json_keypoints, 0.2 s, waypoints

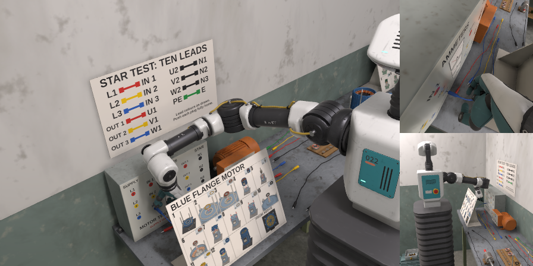R 318 -586 144, 41 -32 -85, -89 6 -46, 11, tips 17 29 106, 18 65 108, 6 44 72, -10 40 64, -22 40 56. Base. Camera 792 252 1004, -53 -67 -52, -74 66 -9
{"arm": {"points": [268.6, -548.0, 246.3, 332.1, -587.3, 151.1, 304.6, -585.4, 137.0], "thumb": [17.0, 28.5, 106.0], "index": [17.8, 65.0, 108.2], "middle": [6.1, 43.9, 72.5], "ring": [-10.1, 40.2, 64.1], "little": [-22.2, 39.5, 56.0]}, "base": [0.0, 0.0, 0.000]}

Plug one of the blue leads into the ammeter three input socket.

{"arm": {"points": [273.6, -540.8, 253.2, 336.0, -580.2, 157.4, 308.4, -578.1, 143.5], "thumb": [17.1, 28.7, 105.9], "index": [17.7, 66.1, 108.1], "middle": [6.7, 43.2, 74.1], "ring": [-10.1, 40.2, 66.1], "little": [-22.2, 39.9, 56.4]}, "base": [0.0, -0.6, -0.001]}
